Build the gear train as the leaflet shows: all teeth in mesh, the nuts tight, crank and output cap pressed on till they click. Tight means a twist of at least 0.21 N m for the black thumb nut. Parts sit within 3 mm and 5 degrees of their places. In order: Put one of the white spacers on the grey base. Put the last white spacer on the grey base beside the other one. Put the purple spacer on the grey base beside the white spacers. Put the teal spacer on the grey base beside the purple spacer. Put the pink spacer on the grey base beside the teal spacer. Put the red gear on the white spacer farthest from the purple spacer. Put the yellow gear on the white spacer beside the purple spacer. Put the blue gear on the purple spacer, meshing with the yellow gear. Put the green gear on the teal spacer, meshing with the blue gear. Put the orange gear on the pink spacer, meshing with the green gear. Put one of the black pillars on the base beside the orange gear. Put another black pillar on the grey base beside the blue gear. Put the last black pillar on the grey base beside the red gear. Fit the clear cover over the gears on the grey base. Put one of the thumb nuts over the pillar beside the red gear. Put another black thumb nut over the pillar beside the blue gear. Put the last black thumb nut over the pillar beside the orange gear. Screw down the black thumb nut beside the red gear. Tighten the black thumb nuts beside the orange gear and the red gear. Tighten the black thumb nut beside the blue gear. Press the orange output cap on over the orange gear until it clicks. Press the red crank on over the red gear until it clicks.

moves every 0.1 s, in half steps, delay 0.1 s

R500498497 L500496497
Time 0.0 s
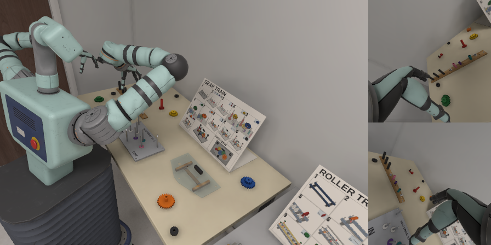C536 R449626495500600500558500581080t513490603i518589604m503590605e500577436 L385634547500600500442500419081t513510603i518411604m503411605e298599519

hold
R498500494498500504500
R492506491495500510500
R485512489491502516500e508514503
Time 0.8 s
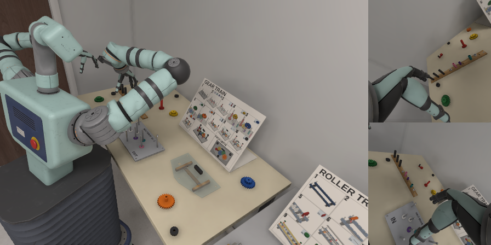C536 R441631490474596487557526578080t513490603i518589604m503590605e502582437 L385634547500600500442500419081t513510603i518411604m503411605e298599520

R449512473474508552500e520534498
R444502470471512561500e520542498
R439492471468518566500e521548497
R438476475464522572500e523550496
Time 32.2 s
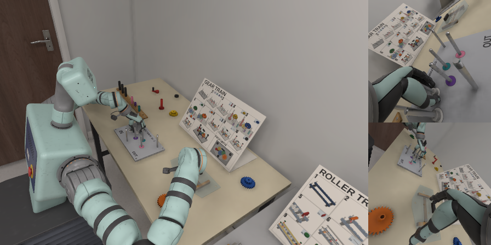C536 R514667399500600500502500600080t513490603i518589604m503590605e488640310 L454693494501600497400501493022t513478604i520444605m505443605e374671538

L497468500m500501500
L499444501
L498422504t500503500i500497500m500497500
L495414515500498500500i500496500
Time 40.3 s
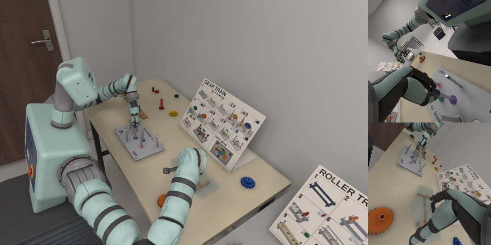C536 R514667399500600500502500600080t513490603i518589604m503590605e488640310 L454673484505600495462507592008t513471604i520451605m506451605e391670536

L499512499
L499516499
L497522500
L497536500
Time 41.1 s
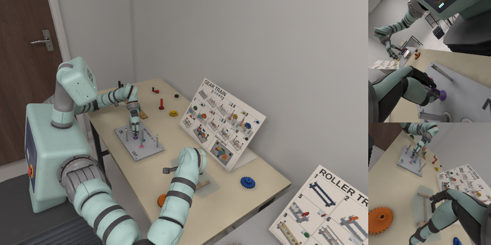C536 R514667399500600500502500600080t513490603i518589604m503590605e488640310 L454689483505600495462507592008t513471604i520451605m505451605e386681532

L499516499t500501500i500499500m500499500
L500506500t500501500i500499500
L497500500t500501500i500498500m500498500
Lt500502500i500497500m500497500
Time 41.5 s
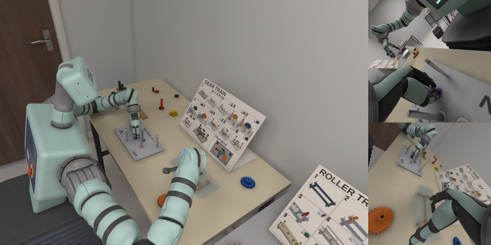C536 R514667399500600500502500600080t513490603i518589604m503590605e488640310 L454691483505600494463507593011t513473604i520449605m505449605e386683531

Lt500504500i500496500m500495500
hold
Lt500502500i500497500m500496500e500488506
Lt500501500m500498500e492462521
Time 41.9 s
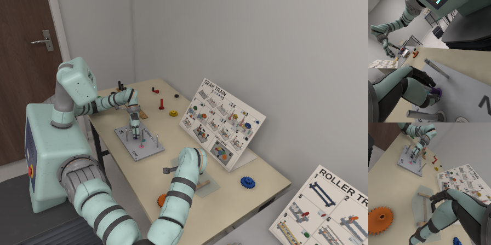C536 R514667399500600500502500600080t513490603i518589604m503590605e488640310 L454691483504600495463507593019t513476604i520445605m505445605e385682531

Lt500501500e487444530
Le488436532
Le490440525
hold
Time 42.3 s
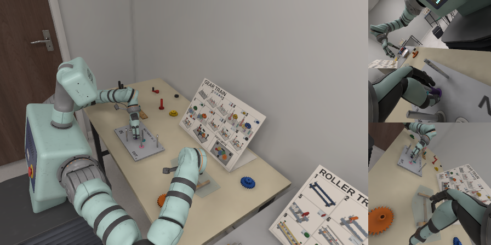C536 R514667399500600500502500600080t513490603i518589604m503590605e488640310 L454691483504600495463506593021t513477604i521444605m505443605e382668538

hold
hold
hold
L499484501
L497466500
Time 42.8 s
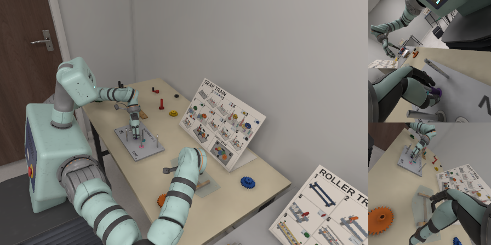C536 R514667399500600500502500600080t513490603i518589604m503590605e488640310 L454691483505600495463507592021t513477604i521444605m505443605e382667538

L497444500
L497426503t500504501i499496501m500497500
L498422515500498500500
L496432535500492500500i500497500
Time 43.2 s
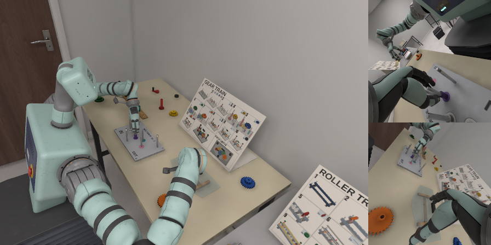C536 R514667399500600500502500600080t513490603i518589604m503590605e488640310 L454678484505600495462507592024t513478604i520442605m505442605e384657541

L495458561500480503500t500502500
L492484579500470503500
L492498590501468501500
L491502596503468503500
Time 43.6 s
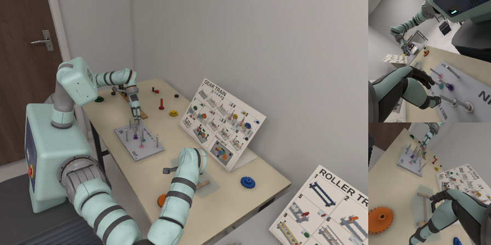C536 R514667399500600500502500600080t513490603i518589604m503590605e488640310 L453670496504600495450506586028t513481605i520441605m505441605e376652542

L493500597501468504500
L493500597503468503500
L493502597503468503500
L493500597503468503500
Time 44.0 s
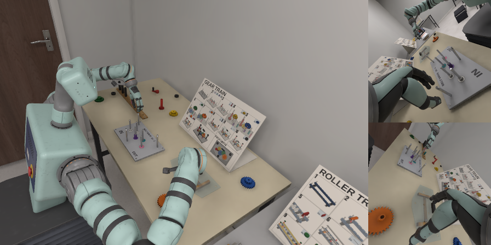C536 R514667399500600500502500600080t513490603i518589604m503590605e488640310 L451671518503600497430504571028t513481605i520441605m505441605e366648542

L493502594504468504500
L493504589504468504500
L493516573504474502500
L494528553503480500500
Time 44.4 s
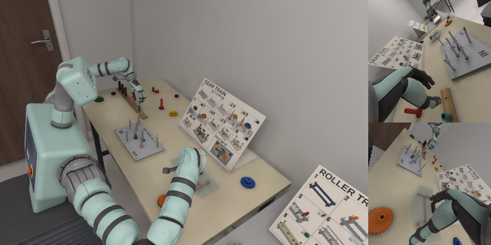C536 R514667399500600500502500600080t513490603i518589604m503590605e488640310 L449672541500600498413501550028t513481605i520441605m505441605e361645541

L495534531
L498534513
L500526503
L500512500501500501500
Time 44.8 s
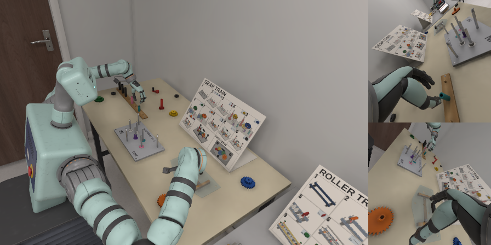C536 R514667399500600500502500600080t513490603i518589604m503590605e488640310 L449680548501600499410501544028t513481605i520441605m505441605e360648541

L499504499
hold
hold
L497498500
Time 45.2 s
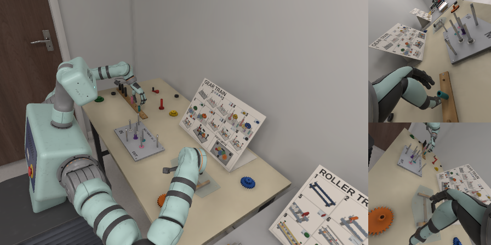C536 R514667399500600500502500600080t513490603i518589604m503590605e488640310 L449682548500600499410500544028t513481605i520441605m505441605e360649541

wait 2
L497506497
L497514497501498499500t500496500i500502500m500503500
L496520498t500494500i500505500m500505500
L496524498m500505500
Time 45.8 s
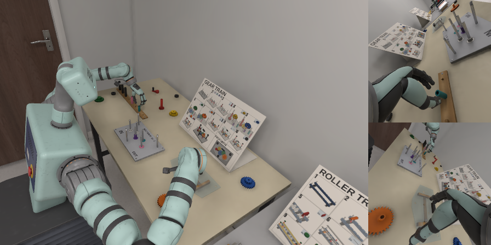C536 R514667399500600500502500600080t513490603i518589604m503590605e488640310 L449684548500600500410500543026t513480605i520442605m505442605e359650541

L499520499t500495500i500505500m500506500
L499514499t500496500i500505500m500506500
Lt500495500i500505500m500506500
Lt500495500i500505500m500505500
